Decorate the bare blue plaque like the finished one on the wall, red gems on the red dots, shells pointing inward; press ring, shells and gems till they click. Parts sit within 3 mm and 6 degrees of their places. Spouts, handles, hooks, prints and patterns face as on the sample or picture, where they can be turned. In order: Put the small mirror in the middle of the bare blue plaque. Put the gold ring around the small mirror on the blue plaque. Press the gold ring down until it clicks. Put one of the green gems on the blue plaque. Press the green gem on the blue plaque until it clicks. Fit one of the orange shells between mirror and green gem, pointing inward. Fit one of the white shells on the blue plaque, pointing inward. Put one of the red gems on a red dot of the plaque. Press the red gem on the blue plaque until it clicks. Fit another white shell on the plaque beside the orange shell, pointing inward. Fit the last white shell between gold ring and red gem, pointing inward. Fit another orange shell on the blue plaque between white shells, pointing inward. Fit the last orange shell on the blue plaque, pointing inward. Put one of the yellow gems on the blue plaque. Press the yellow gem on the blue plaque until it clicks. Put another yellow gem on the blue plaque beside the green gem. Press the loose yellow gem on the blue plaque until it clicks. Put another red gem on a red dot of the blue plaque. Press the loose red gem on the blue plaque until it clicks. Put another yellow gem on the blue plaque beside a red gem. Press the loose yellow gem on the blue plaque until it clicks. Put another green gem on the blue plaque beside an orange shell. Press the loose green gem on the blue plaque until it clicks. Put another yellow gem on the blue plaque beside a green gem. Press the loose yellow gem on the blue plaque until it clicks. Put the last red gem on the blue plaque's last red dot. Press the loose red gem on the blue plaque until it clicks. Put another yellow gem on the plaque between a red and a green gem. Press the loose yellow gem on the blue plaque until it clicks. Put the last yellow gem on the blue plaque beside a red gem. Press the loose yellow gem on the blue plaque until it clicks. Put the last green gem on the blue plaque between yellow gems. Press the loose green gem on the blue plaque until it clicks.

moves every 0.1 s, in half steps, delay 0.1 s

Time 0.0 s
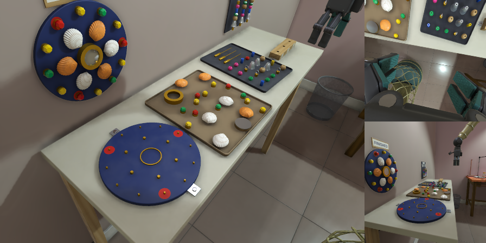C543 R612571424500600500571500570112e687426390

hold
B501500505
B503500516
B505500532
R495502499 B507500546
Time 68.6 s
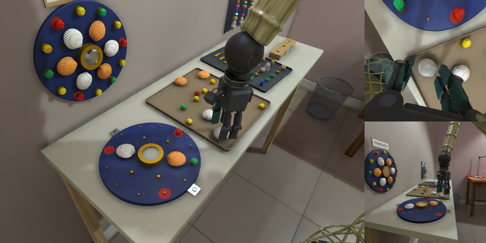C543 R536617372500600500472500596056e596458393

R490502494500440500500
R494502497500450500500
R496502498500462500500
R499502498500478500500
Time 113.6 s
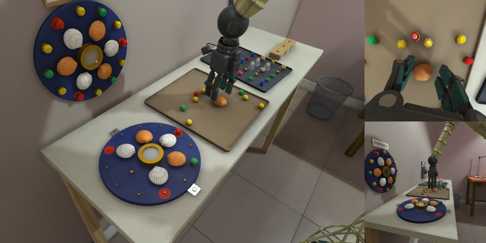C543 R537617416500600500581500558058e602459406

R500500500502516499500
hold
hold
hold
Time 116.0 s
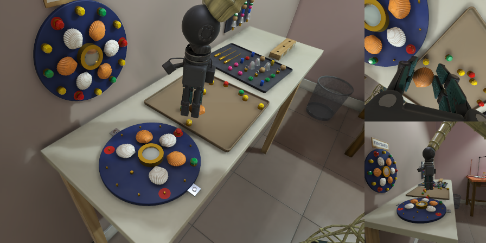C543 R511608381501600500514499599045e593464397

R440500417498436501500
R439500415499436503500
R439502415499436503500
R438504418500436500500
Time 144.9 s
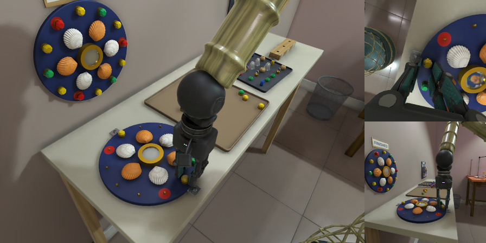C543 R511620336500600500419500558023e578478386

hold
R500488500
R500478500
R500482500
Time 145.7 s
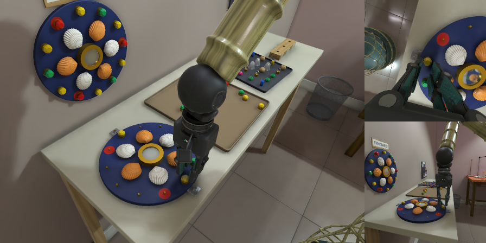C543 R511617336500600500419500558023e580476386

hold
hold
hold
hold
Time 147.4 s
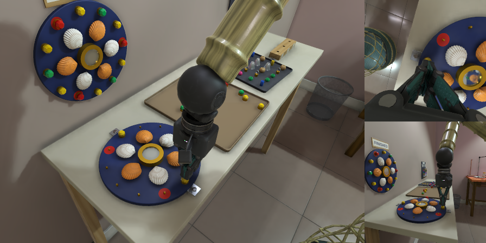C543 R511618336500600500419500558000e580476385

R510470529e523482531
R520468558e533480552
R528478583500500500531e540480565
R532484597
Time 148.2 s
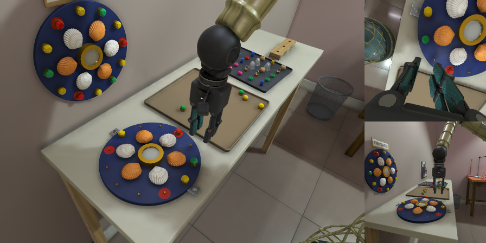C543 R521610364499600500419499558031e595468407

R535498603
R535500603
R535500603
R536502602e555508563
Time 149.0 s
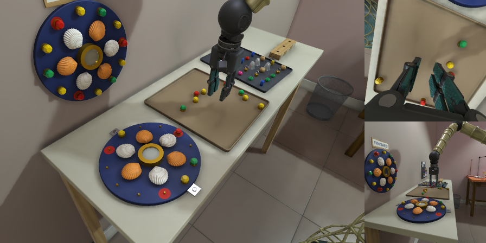C543 R537611410500600499419500558031e619470436

R534514598e550520550
R528518583e539520539
R521518564e528518528
R513518539e512514516
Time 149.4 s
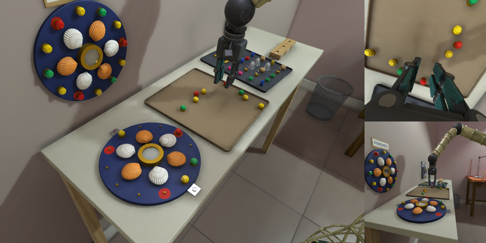C543 R544614431500600499419500558031e631475447

R507514519e502510508
R501508506
R500504500
hold
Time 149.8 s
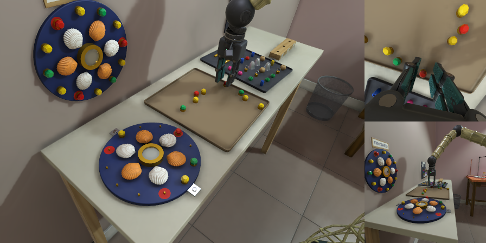C543 R546617437500600500419500558031e633478450

hold
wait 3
R501498497
hold
hold
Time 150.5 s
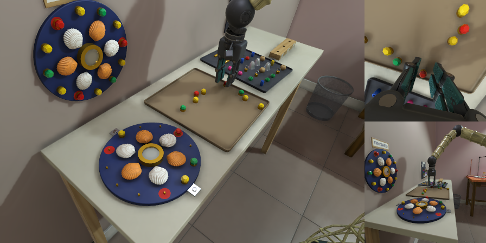C543 R546617437500600500419500558031e632477450

hold
R499518498500500500493
R499532498
R498526501
R498510501
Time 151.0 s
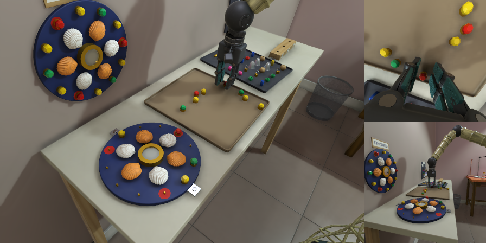C543 R546621436500600500419500558031e630479450

hold
hold
hold
R500500500500500500476
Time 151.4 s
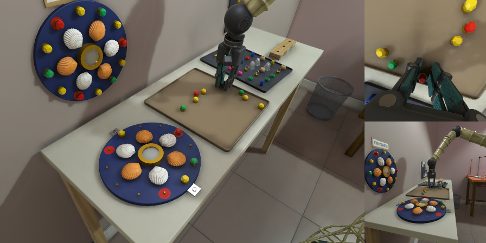C543 R546622437500600500419500558024e629480450

hold
hold
hold
R501486497
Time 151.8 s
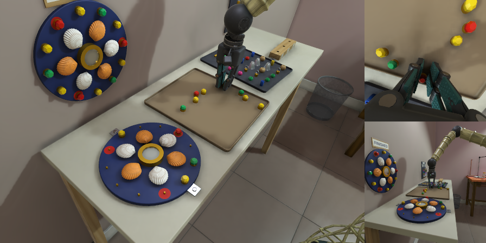C543 R546622437500600500419500558018e629480450

R501460497
R492446482
R478450450500498500500e492474479
R466464422502496499500e469478467
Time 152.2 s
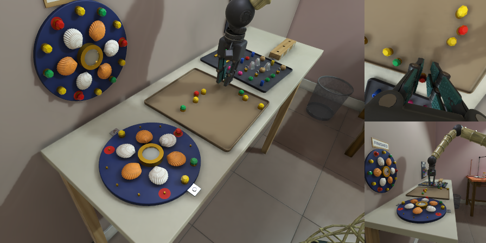C543 R545615435499600500419500558018e632476449

R461476409502494499500
R460486405500494500500
R459488403498494501500
R460492405497494499500e449496456
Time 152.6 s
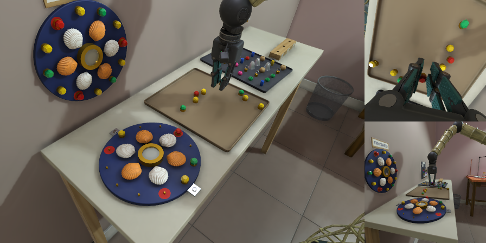C543 R537609417500600501416500555018e622471439

R460494405497494499500e449500456
R459496403498494501500e447500450
R459494403501494502500e448498447
R459496403500494500500
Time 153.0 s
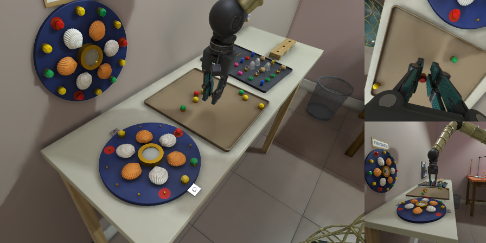C543 R528608396500600500414500551018e611470428

R459498406498494501500
R459500406498494501500
R460500405500494500500
R459500403500494500500e452512442
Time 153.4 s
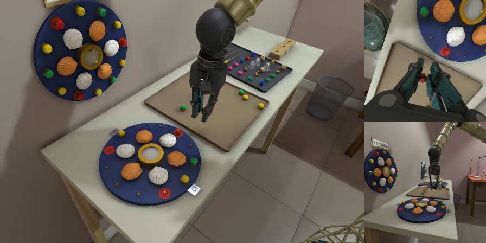C543 R519608375500600500412500547018e599471415

R459502403498494501500e454516446
R459504406498494501500e455518443
R460504405500494500500e456518440
R459504403501494502500e456520437
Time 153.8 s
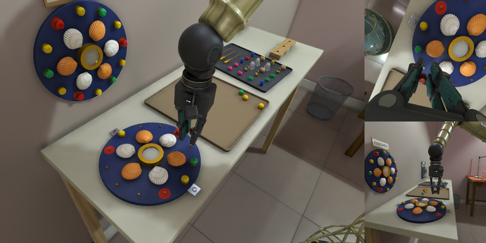C543 R510608354500600500410500543018e588474402

R460508405499494503500e458522436
R460510405498492501500e460528435
R460512408498492501500e462530434
R463518417e465532440
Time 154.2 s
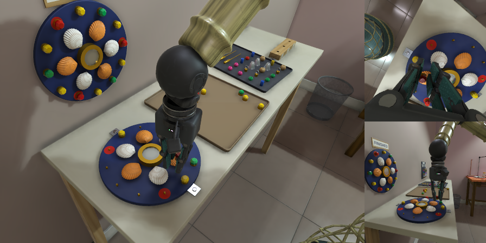C543 R501610333500600500408500538018e578479388

R472522433500496500500e469534451
R483526459e479528468
R493526483e487520487
R501522497499500503500
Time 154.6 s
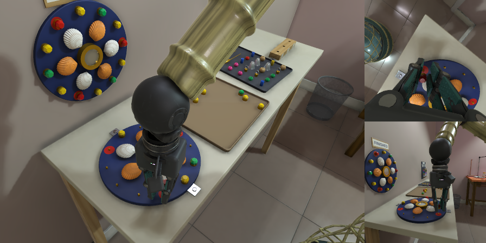C543 R494614319501600500406501535018e571486377

R501514502
R501508502
hold
hold
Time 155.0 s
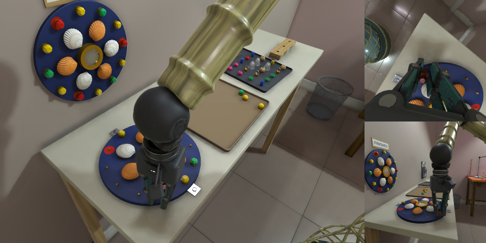C543 R494618319500600500406500535018e570488376

hold
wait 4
R503502501
R503504501
R500510500
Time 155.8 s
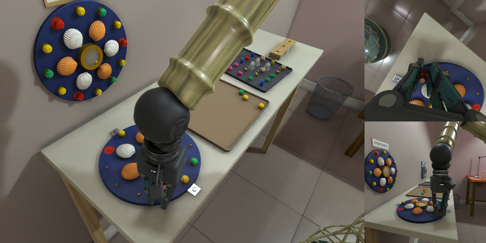C543 R494618319500600500406500535018e570488376

R500514500
R502510499
R500504500
hold
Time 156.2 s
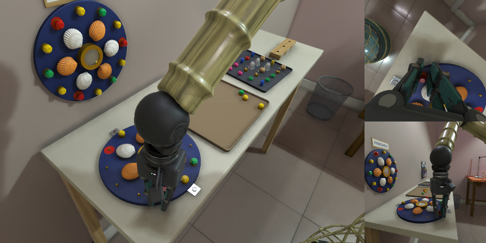C543 R494620319500600500406500535018e570489376

R500502500
R500502500500500500510
R500502500500500500505
hold
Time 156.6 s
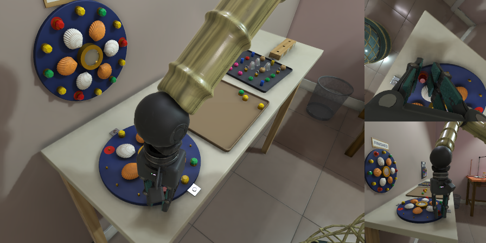C543 R494620319500600500406500535028e570489376

hold
R502496499
R500486500
R500478500
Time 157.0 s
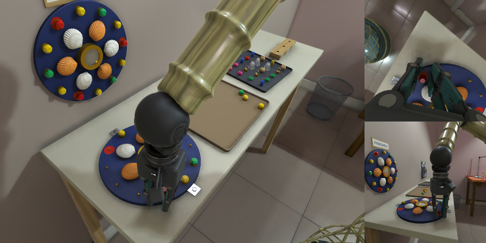C543 R494620319500600500406500535023e570489376

R500484500
R500492500
R500498500
hold
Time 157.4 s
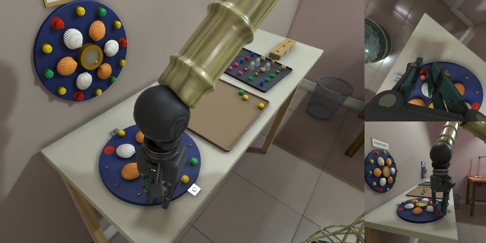C543 R494617319500600500406500535023e571487376

R502500499500500500477
hold
hold
hold
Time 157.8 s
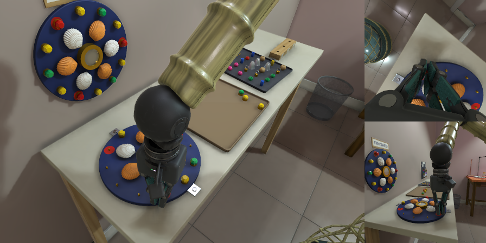C543 R494617319500600500406500535000e571487376

R500500500
R500506500
R500514500
R500534500
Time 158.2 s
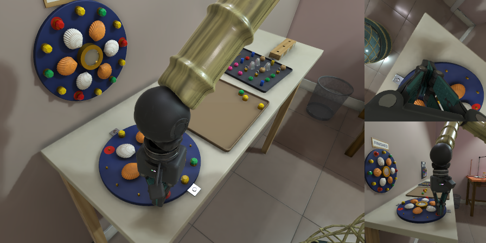C543 R494618319500600500406500535000e570488376

R500552500
R500558500
R500554500
R501526502e497518518
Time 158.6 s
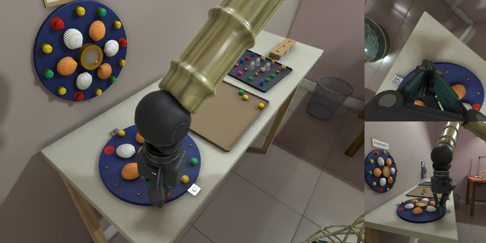C543 R494619319499600502407499536000e569488374

R501498502
R501492502
R500492500
hold
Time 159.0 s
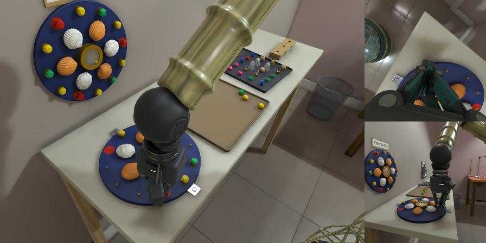C543 R494618319500600500406500535000e570488376

hold
R507486512
R518470527500498500500
R535466551
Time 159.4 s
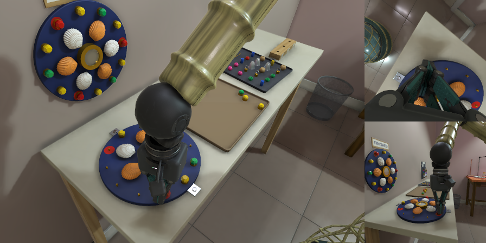C543 R495616320500600500406500535000e571487377

R551476572500498500533
R560486586e544462571
R563490591499498498500
R561492592
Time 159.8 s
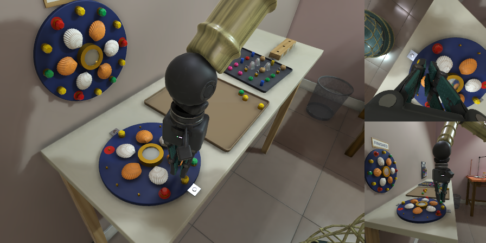C543 R507611336499600500406499534021e580478389

R562494589502498499500
R562496589502498499500e551476567
R563496591e554482573
R563498591499498498500e557484569
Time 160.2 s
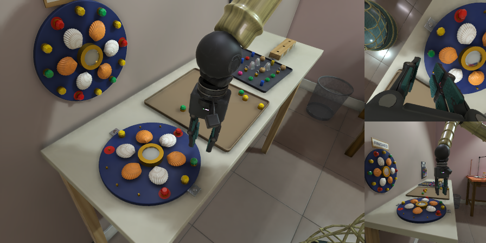C543 R520610356499600500405499532033e591471404

R563500591e558484563
R562500589502498499500e560488562
R562500589502496499500e561490561
R563504591e563494560
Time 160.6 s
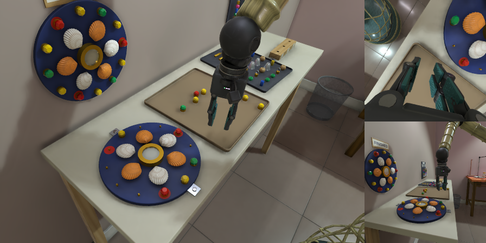C543 R534610376499600500405499531033e604467419

R561506592e565496559
R562506589502498499500e565500559
R561506587e567500556
R562510589502498499500e568504553
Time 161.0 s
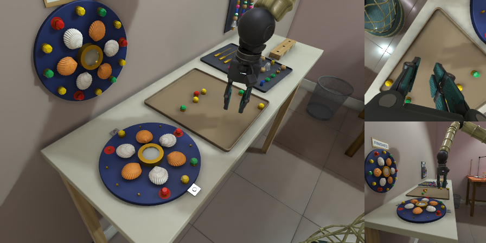C543 R548611396499600500404499529033e619467433

R560514586e567510551
R550516573502498499500
R538518557
R523516535502498499500
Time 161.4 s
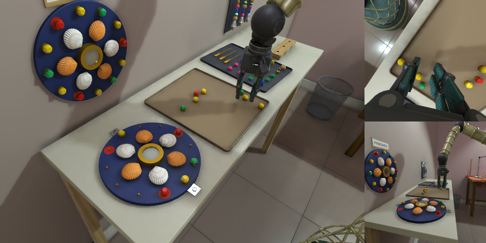C543 R560614413500600500404500528033e634469444

R512516516
R504510507
hold
hold
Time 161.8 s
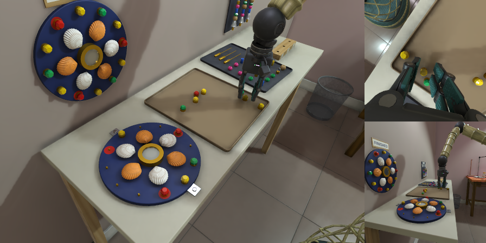C543 R563617417500600500404500527033e636470447

hold
R501518497500500500491
R501534497
R499526498
R499510498
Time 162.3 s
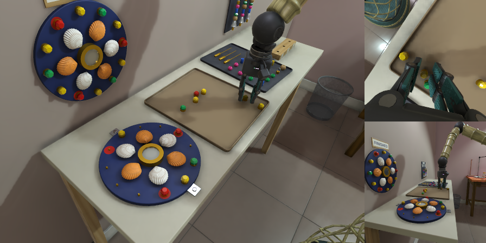C543 R563621417500600500404500527023e634471446

hold
hold
R498500501500500500476
hold
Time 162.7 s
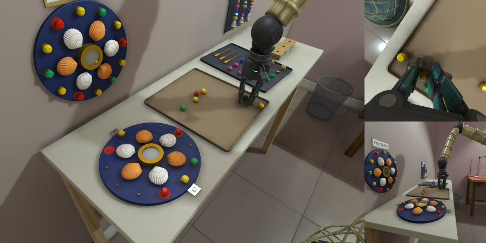C543 R563622417500600500404500527024e633472446

hold
R501498497
R501494497
R499472498e520492507
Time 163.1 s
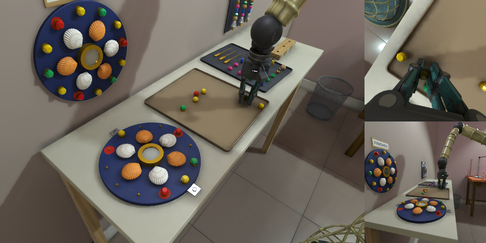C543 R563622417500600500404500527018e633472446

R497450495
R478448471
R456458445
R439472427
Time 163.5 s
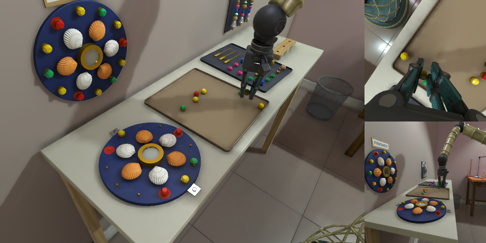C543 R561614414500600500404500527018e636468445

R436482422e438498458
R436488422
R436492422
R434494418
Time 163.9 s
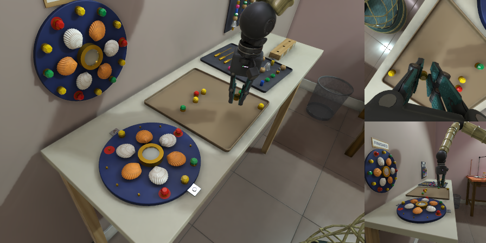C543 R547609398501600501404500527018e622467435

R434494418e438510453
R435494420
R436496422
R435498420
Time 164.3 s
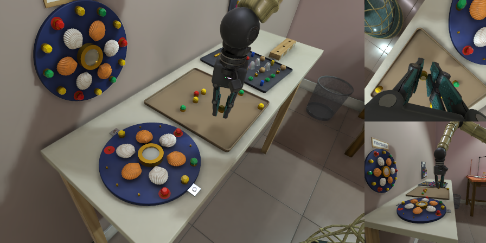C543 R533608381501600500404500527018e608468423

R434500418e444520447
R435500420e445524449
R436500422
R435500420
